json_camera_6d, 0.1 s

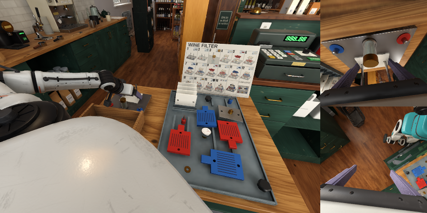R 482 233 -134, 0 75 66, -59 -54 61, 128. L -169 -62 766, 15 15 98, -97 -15 18, 109. Base. Head 54 41. Camera 506, 0 -75 -66
{"right": {"position": [0.482, 0.233, -0.134], "rotation": [-0.810, 0.387, -0.440, -0.586, -0.536, 0.608], "gripper": 0.128}, "left": {"position": [-0.169, -0.062, 0.766], "rotation": [-0.179, 0.976, -0.126, -0.972, -0.155, 0.179], "gripper": 0.109}, "base": [0.000, 0.000, 0.000], "head": [0.943, 0.721]}

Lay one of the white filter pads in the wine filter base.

{"right": {"position": [0.482, 0.233, -0.134], "rotation": [-0.810, 0.387, -0.440, -0.586, -0.536, 0.608], "gripper": 0.128}, "left": {"position": [-0.169, -0.062, 0.766], "rotation": [-0.178, 0.975, -0.130, -0.972, -0.154, 0.178], "gripper": 0.126}, "base": [0.000, 0.000, 0.000], "head": [0.942, 0.721]}
